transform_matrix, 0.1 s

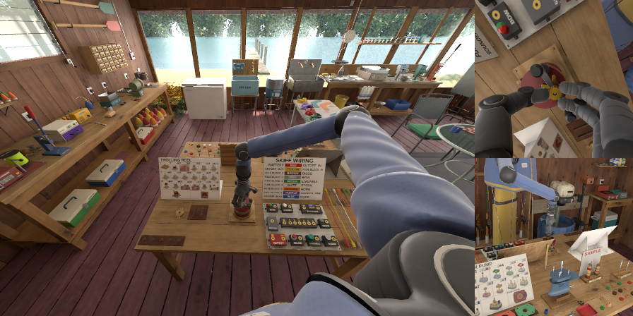R 649 -275 141, -1 0 -100, -56 83 0, 14, tips 0 -19 158, 15 18 160, -15 18 160. Base. Camera 137 -40 936, 72 -28 -63, -37 -93 0
matrix: -0.830 -0.558 -0.006 0.649 -0.558 0.830 0.000 -0.275 0.005 0.004 -1.000 0.141; gripper: 0.014; thumb: 0.000 -0.019 0.158; index: 0.015 0.018 0.160; middle: -0.015 0.018 0.160
base: 0.000 0.000 0.000

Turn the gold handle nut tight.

matrix: -0.561 -0.828 0.002 0.650 -0.828 0.561 -0.003 -0.273 0.002 -0.003 -1.000 0.140; gripper: 0.021; thumb: 0.000 -0.022 0.158; index: 0.015 0.021 0.160; middle: -0.015 0.021 0.160
